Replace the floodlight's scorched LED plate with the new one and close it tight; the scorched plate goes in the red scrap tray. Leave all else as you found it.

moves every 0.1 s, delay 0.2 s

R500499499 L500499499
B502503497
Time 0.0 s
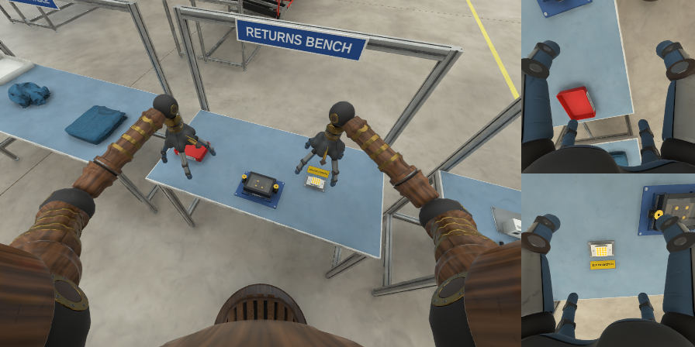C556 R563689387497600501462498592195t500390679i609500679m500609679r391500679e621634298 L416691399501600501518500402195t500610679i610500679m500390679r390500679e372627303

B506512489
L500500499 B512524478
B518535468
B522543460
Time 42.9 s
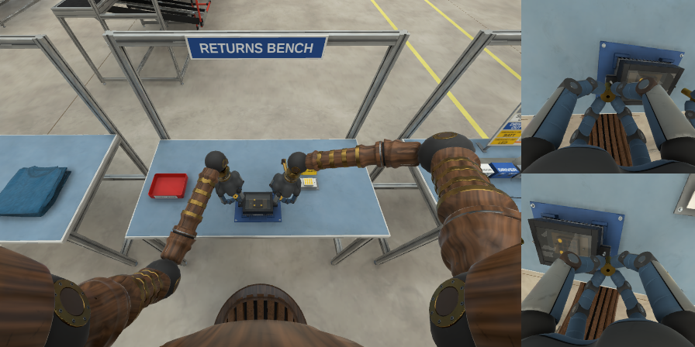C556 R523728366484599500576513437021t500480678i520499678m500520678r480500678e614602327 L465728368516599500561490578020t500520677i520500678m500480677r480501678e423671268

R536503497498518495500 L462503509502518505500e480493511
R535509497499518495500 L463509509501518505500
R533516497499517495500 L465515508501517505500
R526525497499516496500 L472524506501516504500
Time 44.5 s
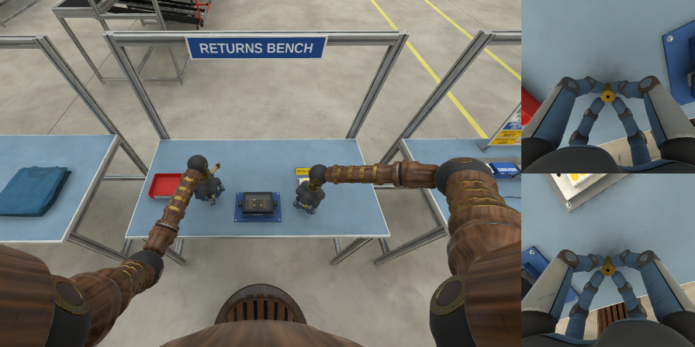C556 R554745364498600501532502405028t500476678i524499678m500524678r476500678e624611315 L434745376501600500594499533029t500524678i524500678m500476678r476501678e411667274

Rt500482500i519501501m500520501r481500501 Li507500501m500493501
Rt500482500i520500500m500519500r481500500
Rt500483500i519500500m500519500r481500500
Rt500483500i519500500m500519500r481500500
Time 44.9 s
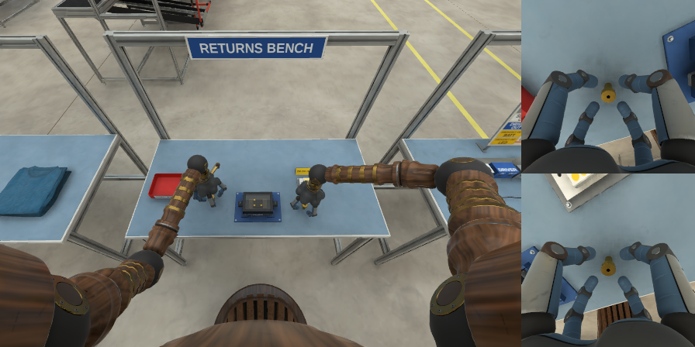C556 R554745364498600501532502405070t500455679i544500679m500544679r456500679e624611316 L434745376501600500594499533057t500539679i538500679m500462679r461501679e411667274

Rt500483500i519500500m500519500r481500500
R500498499t500482500i519500500m500519500r481500500 L499498499
R499485499500501500500t500482500i519500500m500519500r481500500 L499488499500502501500
R497470499500504500500t500482500i518500500m500518500r481501500 L499476499501504501500
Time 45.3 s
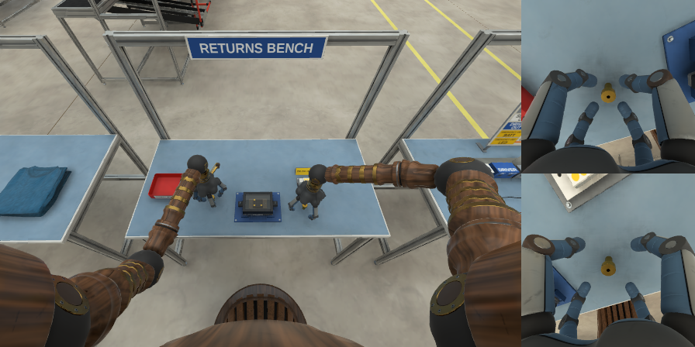C556 R554745364498600501532502405115t500433679i567500679m500567679r433499679e624611316 L434745376501600500594499533058t500539679i539500679m500461679r461501679e411667274

R487464499500510500500t500483500i518500500m500518500r482501500 L497474500504508501500
R476464499499515500500t500484500i518500500m500518500r482500500 L495480501507513501500
R468473499499517500500t500487499r488500499 L493484503507517502500
R464484501499518499500m500506499e480506514 L492487504507517503500e494500493
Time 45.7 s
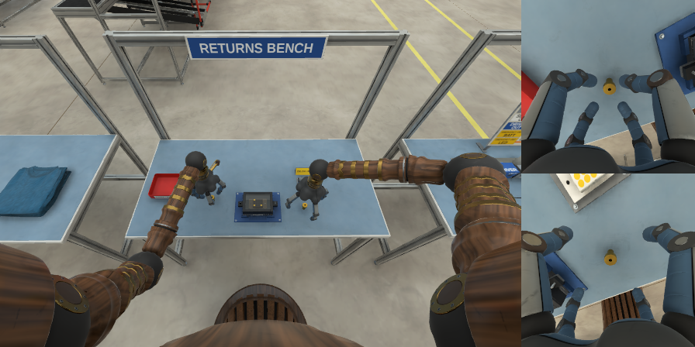C556 R552735364498600502524502403161t500409679i590500679m500590679r410500680e626607315 L433737376500600503596499526059t500539679i540500679m500461679r461501679e411668272

R463492501499519499500e476510514 L493489504507516503500e494501492
R464495500500519500500t500501500 L493490504507516503500e497502491
R466497500500519500500t500501500 L493491504507516504500e498502491
R467498499500518500500 L494491503507516505500e499501491
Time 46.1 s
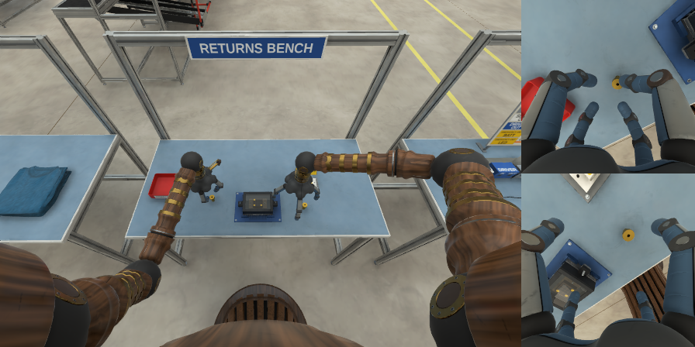C556 R537726365499600501496501400186t500397679i602500679m500602679r398500679e620608321 L430731379499599514600501501059t500539679i540500679m500461679r461501679e410669267

R467499499500518500500 L494491503507516505500e499501491
R466499499500518500500 L494492503507516506500e499502490
R465499500500518500500 L494492503507516506500e499502491
R463500501500518500500 L493492503507515506500e498501491
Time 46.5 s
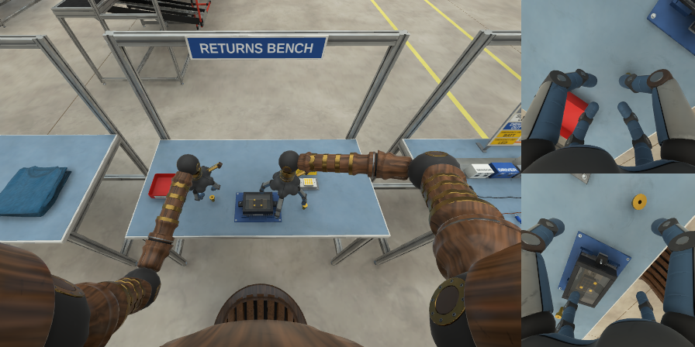C556 R522726365499600501467500406185t500398679i602500679m500602679r398500679e610615324 L427728381497597525597509476059t500539679i540500679m500461679r461501679e411671261

R460502500500518500500 L493492504507515507500
R459504500500517500500 L494493504507515508500
R466508500501514500500 L494493503507515508500
R477511499501509500500 L493492503507515508500e490499492
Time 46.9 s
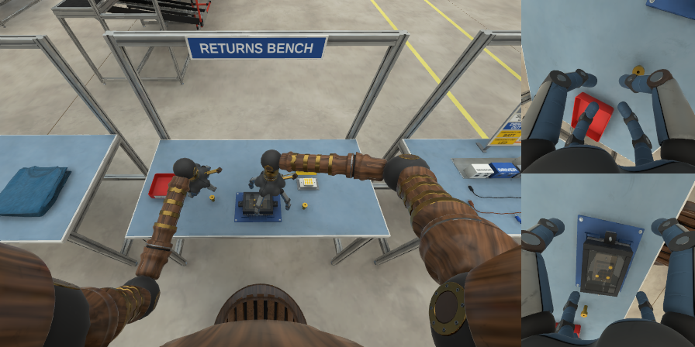C556 R505726366500600500442500419185t500398679i602500679m500602679r398500679e596622326 L424724384495593536587522455059t500539679i540500679m500461679r461501679e412672256

R489508499501504500500 L493491503506514508500e483497494
L493492504506514509500e480495496
L494492505507514510500e478494496
L493492504507514510500
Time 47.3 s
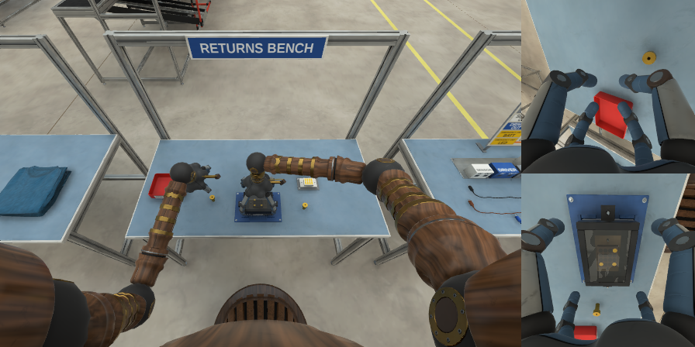C556 R495730366501600500430500429185t500398679i602500679m500602679r398500679e585627327 L422721387493588547571537440059t500539679i540500679m500461679r461501679e409672251

L492491505506514510500
L491490506506513510500
L490489507506512510500
L490489507505511509500
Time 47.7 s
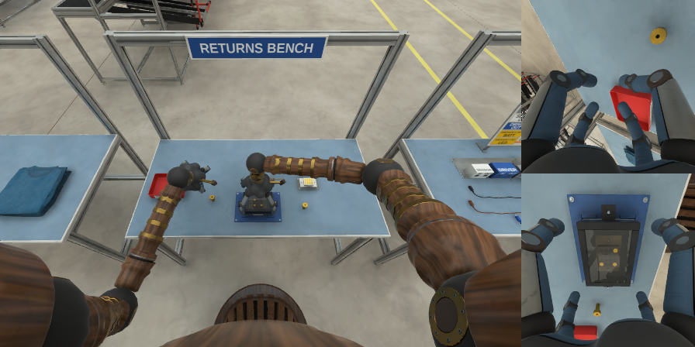C556 R494730366500600500430501429185t500398679i602500679m500602679r398500679e585627327 L418718389491582556552552432059t500539679i540500679m500461679r461501679e398668249

L495492504503507506500
hold
L501498499
hold
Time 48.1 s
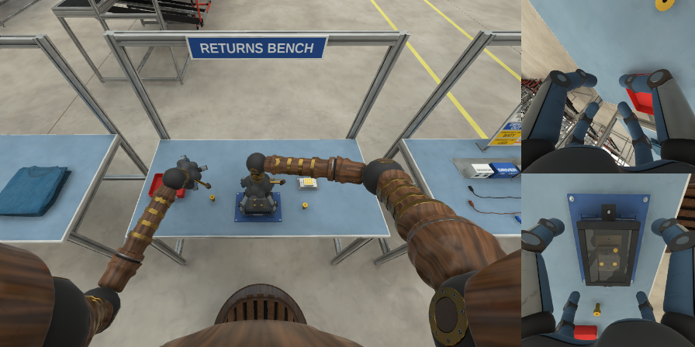C556 R495730366500600500430501429185t500398679i602500679m500602679r398500679e586627327 L414713393490576564530564429059t500539679i540500679m500461679r461501679e390665249

L501499499
hold
hold
R501499499 L502499499
hold
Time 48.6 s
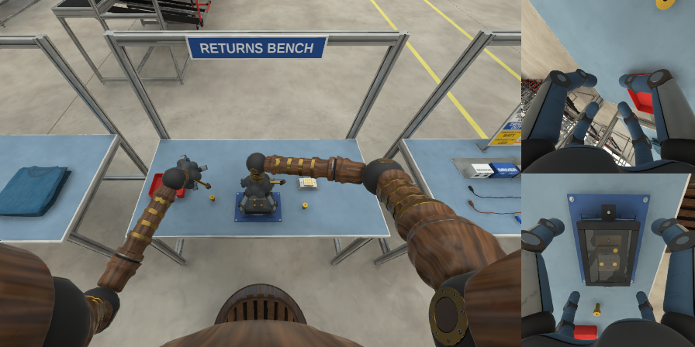C556 R494730366500600500430501429185t500398679i602500679m500602679r398500679e586627327 L414713394490576564530564429059t500539679i540500679m500461679r461501679e389665249

hold
hold
Lt500503501i504500501m500497501r496499501
Lt500518505i525500505m500482505r471499506
Lt500539506i560500503m500457506r435500501
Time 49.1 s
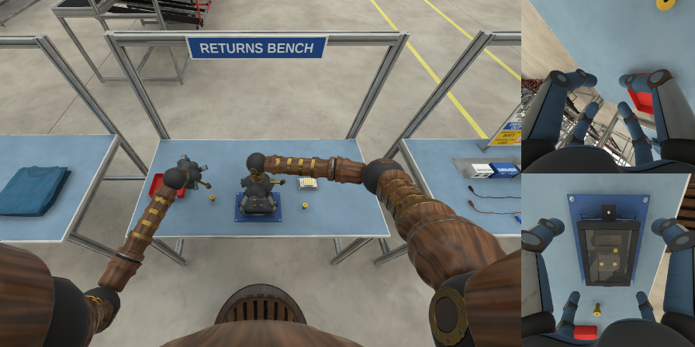C556 R495730366500600500430501429185t500398679i602500679m500602679r398500679e586627327 L414713394490576564530564429059t500539679i540500679m500461679r460501679e389665249

Lt500559500i587500487m500441500r409500483
Lt500550495i574500479m500448495r425500475
Lt500531494i543500479r456500477
Lt500512496i518500487r482500487
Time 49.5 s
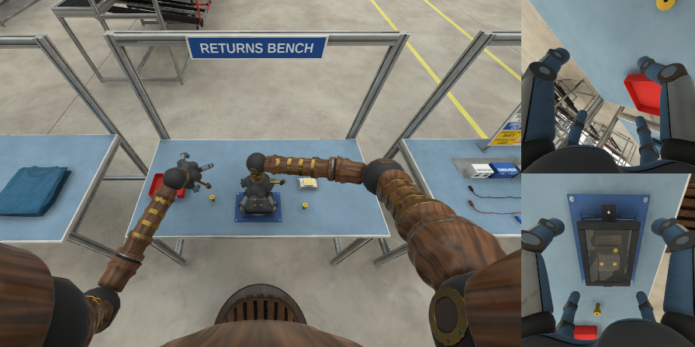C556 R495730366500600500430501429185t500398679i602500679m500602679r398500679e586627327 L414713394490576564530564429158t500590684i612500679m500412684r384500677e390665249

Lr493500494
Li507500494r497500497
R501500499
R501506499 Lr496500497
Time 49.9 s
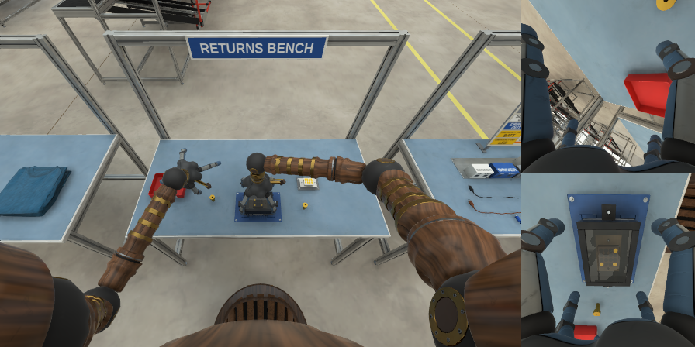C556 R495730366500600500430501429185t500398679i602500679m500602679r398500679e586627327 L414713394490576564530564429195t500610679i636500666m500391679r355500659e389665249

R501513499 Lr497500497
R501515498500501500500 Li505500496r496500497
R502513499t500502500m500497500r502500500
R502511499m500498501 Li505500496
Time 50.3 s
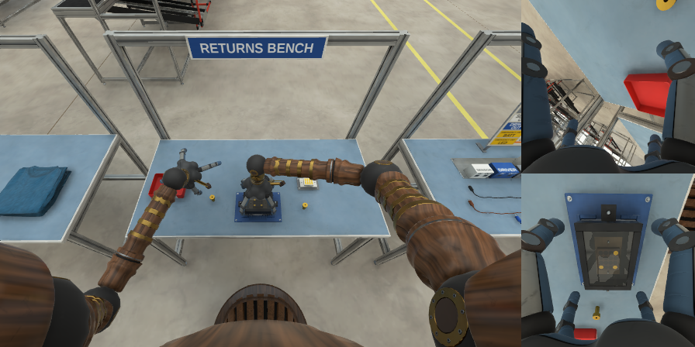C556 R495734366500600500430500429185t500398679i602500679m500602679r398500679e585628327 L414713394490576564530564429195t500610678i638500665m500391679r355500658e389665249

R501510499t500505501i493500501m500492502r508500502e495501500 Li505500496
R501507498t500503500i497500499m500496500r503500500 Li504500496
R501503499t500508500i493500500m500491500r508500500
R501501499t500509500i490500499m500491499r509500499 Li504500497
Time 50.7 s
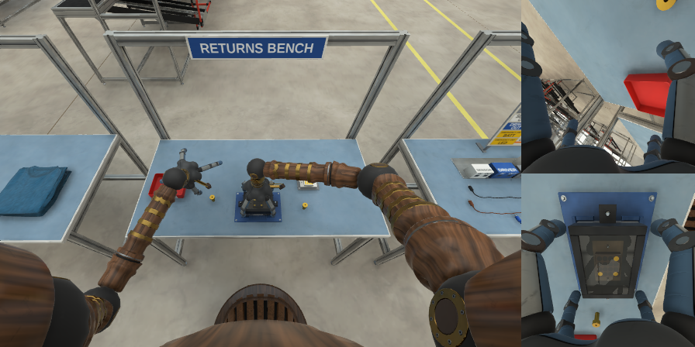C556 R495740366500600500429500429176t500401679i599500680m500597680r402500680e583630326 L414713394490576564530564429195t500610678i643500660m500391679r355500658e389665249

Rt500508500i489500500m500490500r510500500 Li503500497
Rt500507500i496500500m500496500r504500500 Li503500497
Rt500496500i499500500
Rt500500501i491499501m499490501r510501501 Lt500497501m500501500
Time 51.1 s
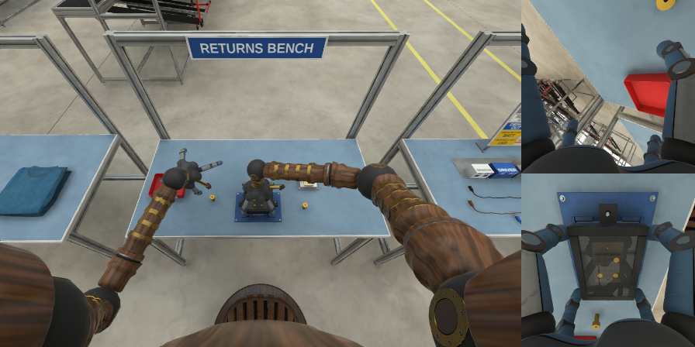C556 R495740366500600500429500429159t500410679i590500679m500589679r410500679e583630326 L414713394490576564530564429195t500610678i645500658m500391679r355500658e390665249

R501491499t500506501i482499501m499482501r518501501 Lt500491501m500507500
R502480499t500511502i479500501m500479501r521501501 Lt500487500m500511500
R509470499501500501500i484499500m498482500 Lt500489500m500511500
R519465498503500502500t500509501i485497500m496484500r519504500 Lt500493499m500510499
R533469498508500503500i486493500m494485500 Lt500495500m500510500
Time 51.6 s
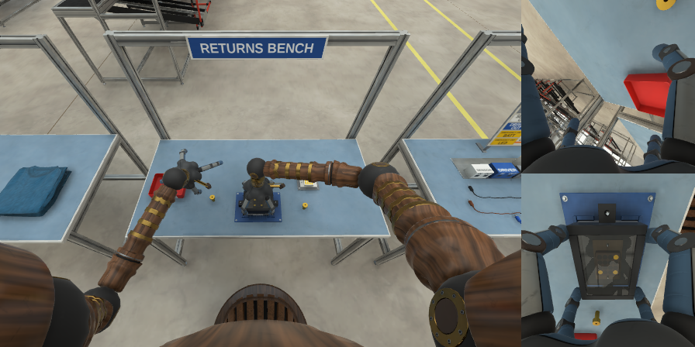C556 R495736366500600501429501429155t500410680i584502680m503584680r413497679e584629326 L414713394490576564530564429183t500601679i646500658m500398679r355500658e390665249

R542475496512500504500r517507500e555489482 Lt500495500m500511500
R544481494515500505500i486492500m493486500e556491475 Lt500494500m500512500
R543485495516500504500 Lt500493500m500511500
R540488495517500503500i488491500m492487500r516508500 Lt500492500m500511500
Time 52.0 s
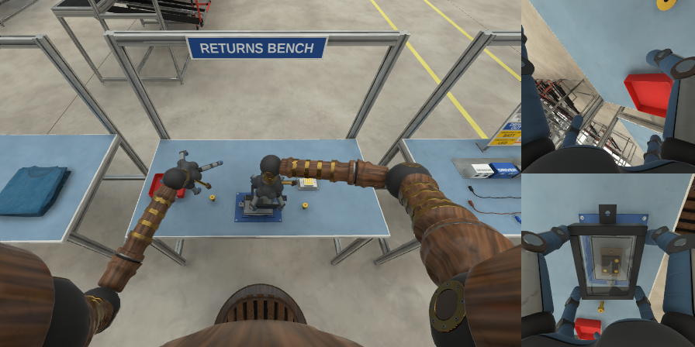C556 R507723366496599513429506430152t500411680i583503680m504583679r415496679e604624321 L414713393490576564530564429161t500592679i646500658m500411679r355500658e390665248

R539490496518500502500t500507500m491488500r515508500 Lt500492500m500511500
R541491495517501501500i489490500m490489500r514509500 Lt500492500m500512500
R546491495517501499500 Lt500492500m500512500
R549493496514501497500t500506501i491489501m490490501r513510501 Lt500492500m500512500
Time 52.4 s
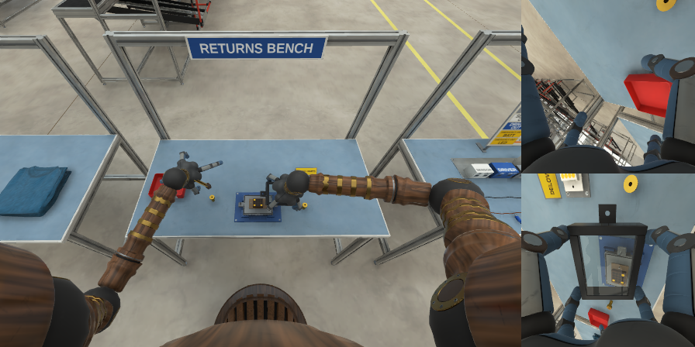C556 R525718365491592539429521433153t500411680i584503679m504583679r415496679e626622305 L414713394490576564530564429138t500583679i646500658m500425679r355500658e389665249

R551495496509502496500t500505501i492490500m489491500r512510501 Lt500492500m500512500
R552498497503502495500t500506501 L510501496499501500500t500491500m500512500
R551501498498502494500t500508501i489489500m488488500r516510500 L525503491496502501500t500489500m500513500
R550504499492502494500t500510501i487488500m488487500r518510500e516471501 L538505487493503501500t500488500m500513500
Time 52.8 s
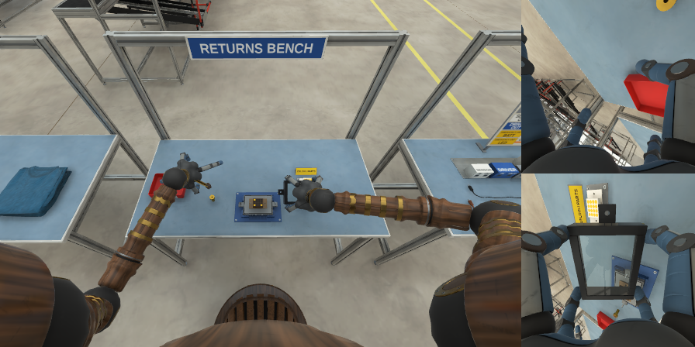C556 R547714365494582557428536440153t500410680i584502680m504583680r414497679e641619289 L414713394490576564530564429113t500573679i646500658m500439679r355500658e389665249

R549507499486502495500m487486500r518511500e512464512 L547506485490504501500t500488500m500506500
R546508499483501496500e507459520 L551506483487504501500t500488500m500506500
R541509500481500498500e502459525 L552506483485505502500t500488500
R535511500482500499500e498466525 L547507484486506501500t500499499m500503499e527505526
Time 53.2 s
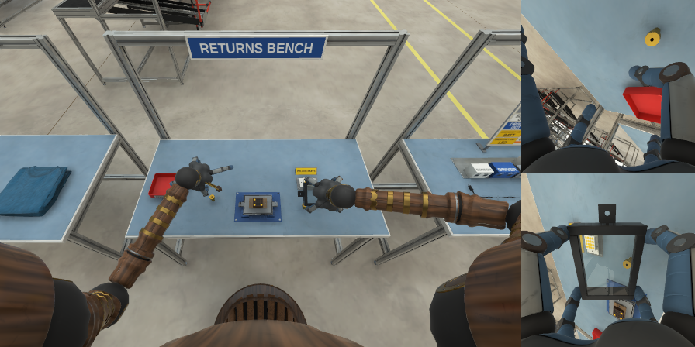C556 R570717364503588548430535438153t500410680i584502680m503583680r415497679e649606287 L430715389492582557526557422085t500558679i646500658m500453679r355500658e394667253

R530513500485501500500e495476522 L541506486487505500500t500497499i498500502m500507498r501500501e522502525
R527515500486501501500e495492512 L538505486488505500500t500496500i501500500m500500499r499500499e512496530
R525521500487500501500m486486500r517512500e494510504 L538506486488506500500t500496500m500499500e497487540
R525529499487500502500e492525498 L540506486487506499500t500496501m500497501e488479550
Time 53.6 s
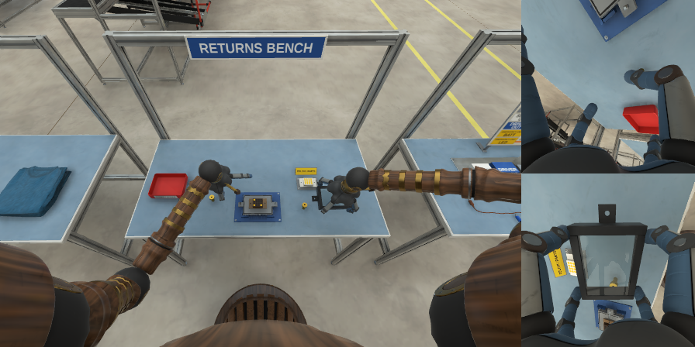C556 R586723363504597523430519431153t500410680i584502680m503583680r415497679e649591295 L451719381494592538518539410073t500551678i646500658m500458678r355500658e404668263

R520534499489500502500e489532499 L543507486486506499500t500499500i499500500m500502500r499500499e493476555
R513537499493500501500 L547509485486506499500t500496499i498500502m500507498r501500501e509481549
R506533499496500500500r517513500e485529502 L549510484487506498500t500498500i501500499m500501500r499500499e522488537
R501523498t501508501i487491500m490486500r517510500e489529494 L547512484489505497500t500499500i504500496m500497501r498500498e527492529
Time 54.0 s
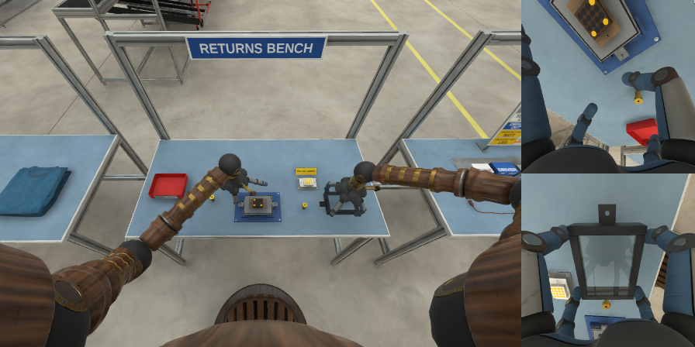C556 R597736363500600504429503429153t500410680i584502680m503583680r414497679e647600295 L470722375496598520510520403068t500545679i645500659m500457679r355500659e403661283

R499512497t500504500i494496500m496494500r508504500e493523493 L538514486491504498500i504500497
R498504498t500499500i501500500m499500500r499500500 L525516490494503498500i504500497r497500497
R499501499m500501500 L512512494i502500498
R499501499t500498500i502499500m499502500r498501500 L503506497
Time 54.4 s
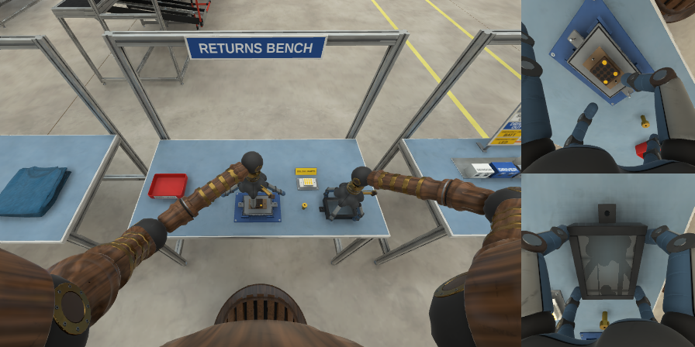C556 R599748362500600500429500429153t500410680i584503679m504583680r414497679e642611293 L490728367498600502502502400066t500543679i644500660m500457679r356500660e413657295

Rt500498500i502499500m499502500r498501500
Rt500497500i503499500m499503500r497501500 Li502500498
Rt500492500i511498500m498512500r490503500
Rt500490500i515498500m497517500r485503500
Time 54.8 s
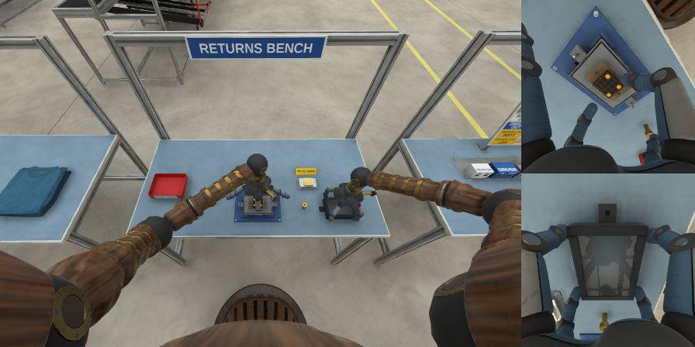C556 R599748362500600500430500429158t500408680i586503679m504585679r412496679e642612293 L494732366500600500501500400067t500544679i643500660m500457679r356500660e416658297

Rt500493499m497513499r489503499 L498499499
R498498499i506499499 L497499499
L497499499
R498498499
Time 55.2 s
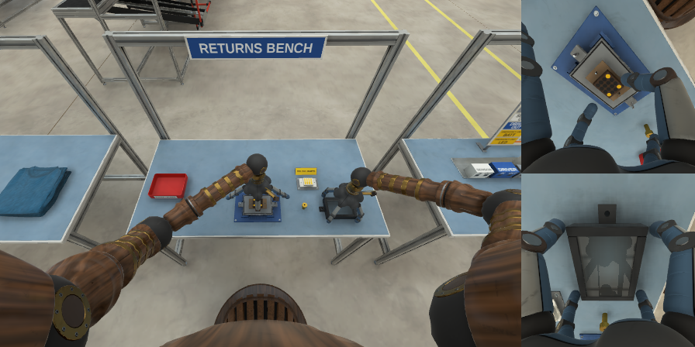C556 R599749362500600500429500429183t500398679i600501680m501600680r399499679e642612293 L494732366500600500501500400067t500544679i643500660m500457679r356500660e415658296

hold
hold
R499485499
R498470500500501500500 L499500499
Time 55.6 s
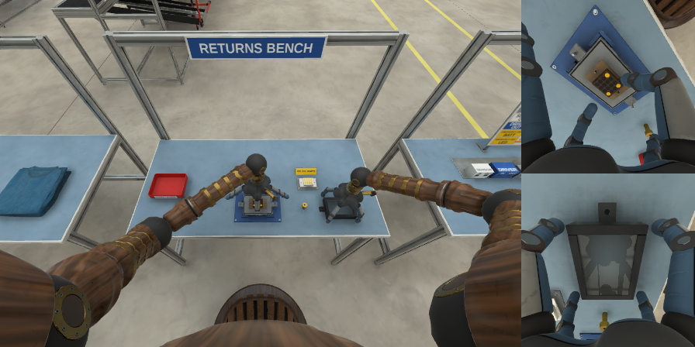C556 R599748362500600500429500429185t500397679i602500679m500602679r398500678e642612293 L493732366500600500501500400067t500544679i643500660m500457679r356500660e415658296

R494465505500507500500 L499506498
R488467511500514500500 L500514498
R482475516500517501500e494496513 L500515498
R480482520500517501500 L499513499t500498500m500503500r498500498
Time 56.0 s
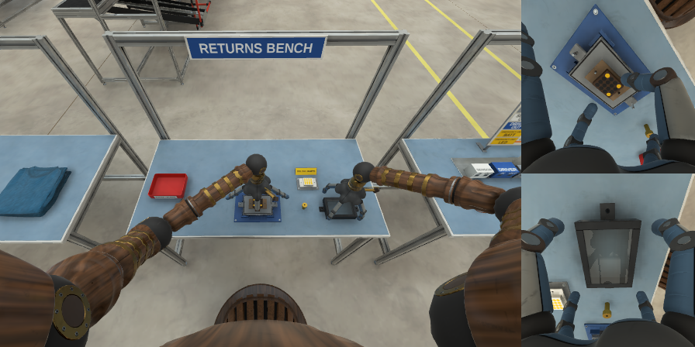C556 R598738363501600501426501433185t500397679i602500679m500602679r398500678e645607292 L493733366500600500501500400067t500544679i643500660m500457679r356500660e415658296

R482487519499514500500 L499511499t500499500i502500498m500503499
R484490515500511500500 L499509499t500496499i500500499m500507498r501500500
R490494508 L499506499t500496500i503500497m500504500r497500497
R496497502500501500500 L499503498t500491501m500508501
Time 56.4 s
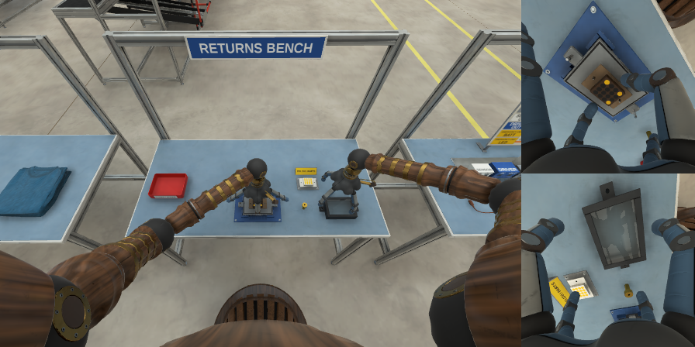C556 R590729371500600500412500453185t500397679i602500679m500602679r398500678e642606298 L494739366500600500501500400064t500542679i643500660m500458679r357500660e417659295

Lt500490501m500508501
Lt500498499i504500496m500504499
L499500499t500498500m500502500
Lt500498499m500503499
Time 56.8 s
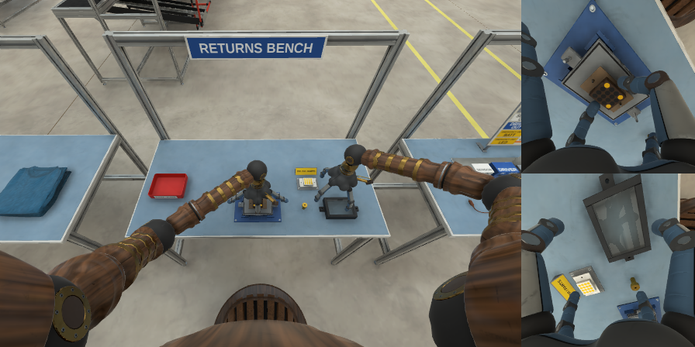C556 R588728374500600500409500458185t500397679i602500679m500602679r398500678e641606299 L494741366500600500501500400048t500534679i642500661m500466679r358500662e418659294

L499499499t500493499i503500497m500507498r498500498
Lt500492497i499500501m500511496r502500502
Ri503500500m500501500r497500500 Lt500492497i495500504m500512495r506500505
Rt500498500i511500497m500503500r486500497 Li493500505r507500506
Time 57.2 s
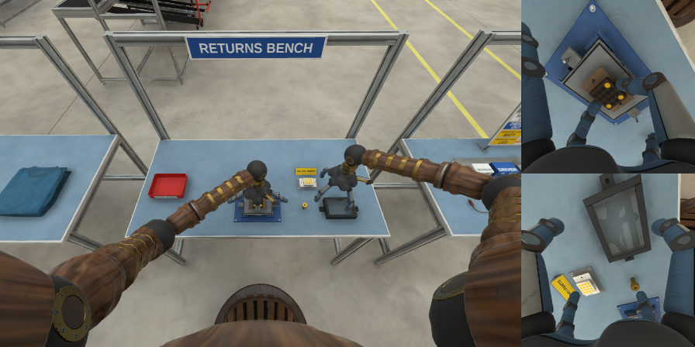C556 R588728374500600500410500457185t500397679i602500679m500602679r398500678e641606299 L494742366500600500501500400043t500531678i640500662m500468679r358500661e418659294

Rt500496500i530500489m500505500r476500492 Li493500505r508500506
Rt500494500i531500487m500506500r467500485 Li493500505r506500504
Ri530500483m500505500r475500486 Li492500505r505500503
Ri517500488r485500489
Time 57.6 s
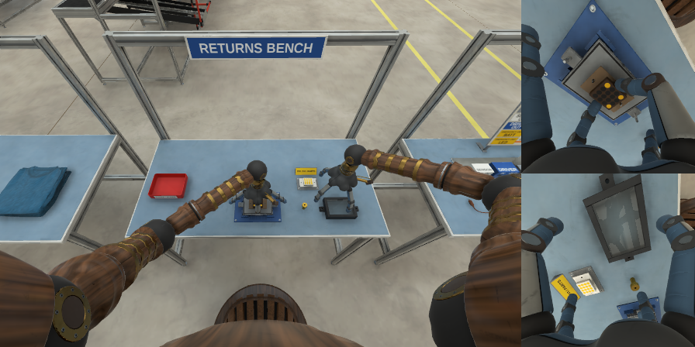C556 R588728374500600500410500457191t500395679i615500676m500605679r385500676e641606299 L494741366500600500501500400041t500530678i633500668m500469678r366500668e417659294

Ri510500492r490500492 Li497500502r505500503
Li497500502r506500504
hold
R496499502500504500500t500505500m500494500 L499494499i499500500
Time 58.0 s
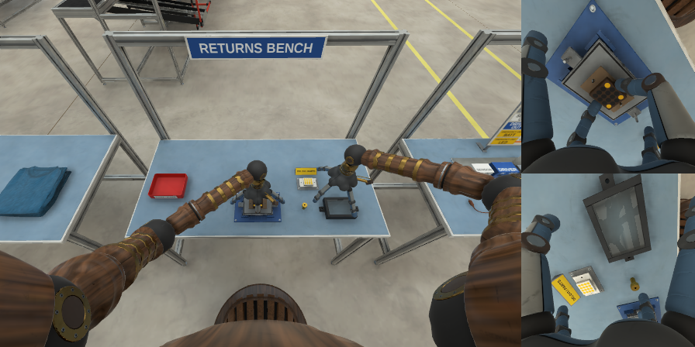C556 R588728374500600500410500457195t500390679i644500659m500610679r358500661e641606299 L494741366500600500501500400041t500530678i626500673m500469678r372500671e418659294

R490499508500512500500t500511500m500488500 L499484499r500500499
R487500512500517500500t500512500m500488500 L494473500501499500500i499500500r499500499e492495505
R488499512501519499500t500509500m500488500 L485466502502497499500i496500502r500500499
R489499510501518499500t500506500m500488500 L474469504505496498500i495500502r504500502e486506483
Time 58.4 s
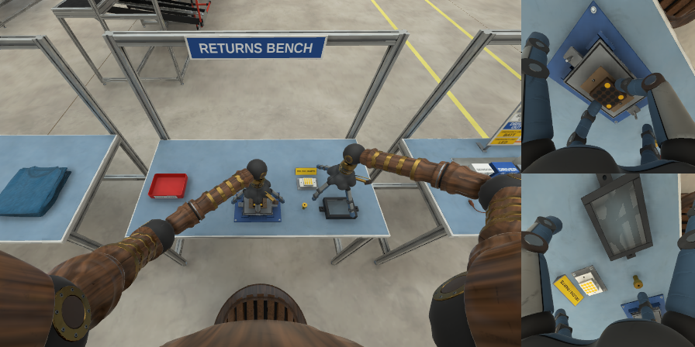C556 R586728376499600500406499465188t500396679i646500657m500604679r354500657e639608301 L494738366500600501501501400041t500530678i624500674m500469678r377500674e417659295

R490499508500516500500t500505500m500488500 L464479505508494497500e494520459
R492498506500515500500t500505500m500488500 L461487505511493496500i496500501r505500502e506527445
R493498505501514500500t500507500m500488500 L465493504512494497500i496500502e516525445
R494500505501513500500t500508500m500488500 L469496504511494498500r503500501e525520449
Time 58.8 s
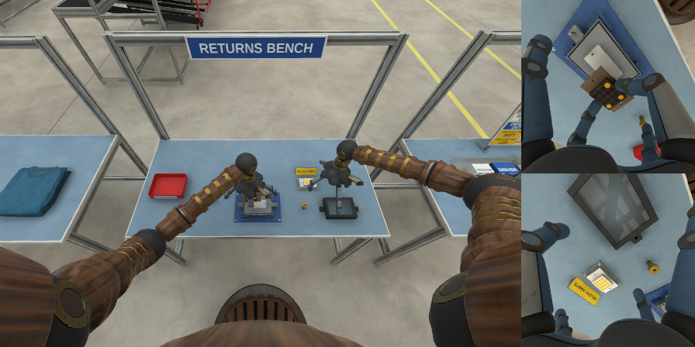C556 R582729381500600500400500492162t500407679i646500657m500588679r354500657e635611303 L484726368503600509508508401041t500530678i619500675m500469678r379500675e412663284

R495500505500512500500t500508500m500488500 L473498504511494498500e535517453
R495499505500510500500t500508500m500488500 L477499504510495498500e541513458
R495499504500509500500t500508500m500488500 L480500502509495499500e547509465
R495500503500509500500t500509500m500488500 L481499502508495499500e553504470
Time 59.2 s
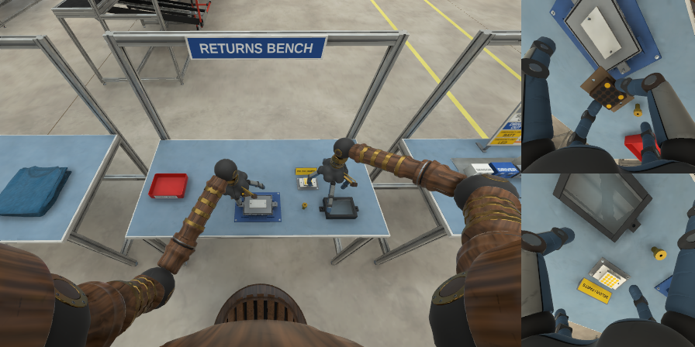C556 R580729384500600500401500514138t500416679i646500657m500574679r354500657e632614305 L470723372508596526517524405041t500530678i616500677m500469678r383500676e423673260

R495499503500510500500t500509500m500488500 L479497503509495499500e556500473
R493499505501514500500t500509500m500488500 L472497503512493499500e554496473
R492499506501517499500t500511500m500488500 L464499504514491499500
R492499506500518499500t500512500m500488500 L457499506514489498500
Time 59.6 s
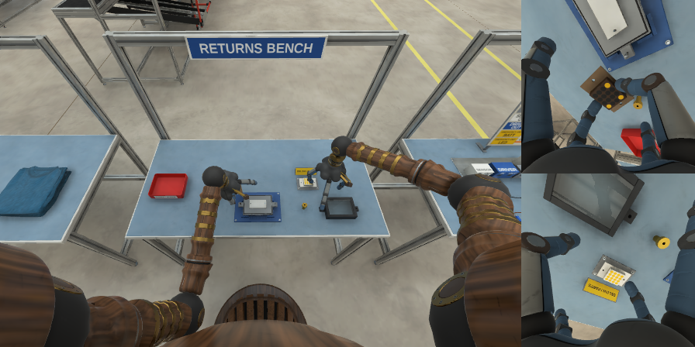C556 R578729386500600500404500528113t500427679i646500657m500560679r354500657e630616306 L461722375509592538525535410041t500530678i615500677m500469678r383500676e447675245

R491499507500518500500t500512500m500495500e489505507 L452499507512488498500
R491500507500518500500t500512500m500495500e490504507 L449499509509487499500
R492500508501518500500t500512500e490506506 L449500511504487499500
R492501507501518500500t500505500m500498500e489507505 L448500512499487498500
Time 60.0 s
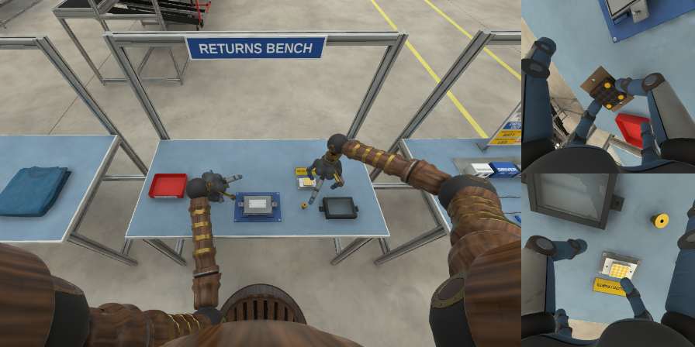C556 R574729389500600500416500554086t500441679i646500657m500547679r354500657e626618308 L443721379505582557540550423041t500530678i615500677m500469678r383500676e461673237

R493500506500517500500t500503499i499500501m500493498r501500501 L450501511495487498500
R493500506500515500500t500503500i500499500m500499500r501500500 L458502509493489498500
R493501505500514500500t500502499m500498499 L465503507491492498500
R494501505501514500500t500505499i498500502m500495499r501500501 L467504506489493497500e431495529
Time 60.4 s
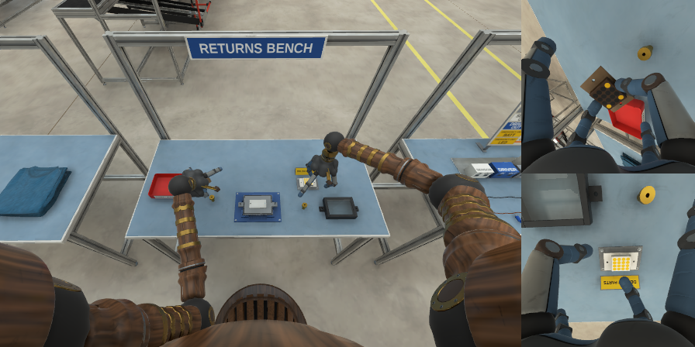C556 R572730393500600500434500575073t500451679i646500658m500543679r354500658e622621310 L420721385495583556555549433041t500530678i615500677m500469678r383500676e448675244

R493501505501515500500t500503500i500501500m500502500r496500497 L466504507487493496500e436490535
R492502506500516500500t500502500m500498500r496500496 L466503510486493496500e440484541
R492503508500517500500t500500501i501500499m500504501r497500497 L465505510485492496500e443479545
R492505508500518500500r496500496 L462506510484492496500e448474547
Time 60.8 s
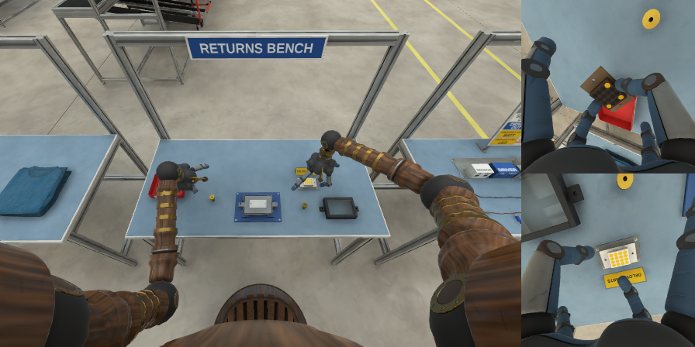C556 R569730396500600500453500588064t500456678i645500659m500540678r357500661e619623311 L405724388492591541566535433041t500530678i615500677m500469678r383500676e422674256

R491507507501518500500r497500497 L461507510484493495500e455470549
R492509506501518499500 L459508510485493494500e462466550
R494512505500517500500i502500498r497500497 L457509510487493495500e469464549
R497512503500514500500r497500497 L460510510490494496500e477466544
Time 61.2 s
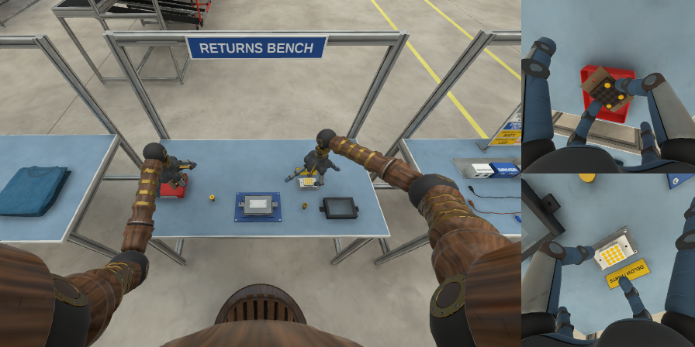C556 R566733399500600500479500598067t500456679i645500659m500543679r358500661e613626313 L389727392494598517575515436041t500530678i615500677m500469678r383500676e400663275

R499506500501507500500r497500497 L471512507495496498500e487475532
L483511502498497499500
Rr497500497 L494505499
Rr497500497
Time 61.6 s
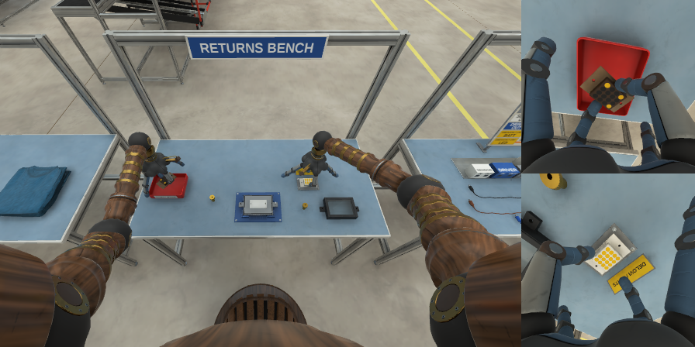C556 R564738401500600500500500600068t500456679i644500659m500543679r360500663e609629314 L373733395500600500582500442041t500530678i615500677m500469678r383500676e390650292

Rr497500497
R500500499
Rr495500496
Rr494500495
